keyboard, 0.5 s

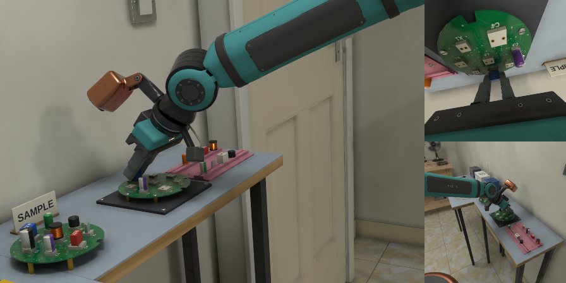R -164 297 979, -56 75 34, -51 0 -86, 21. Camera 342, -2 25 97, 100 7 0

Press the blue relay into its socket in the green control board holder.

> r3 x20
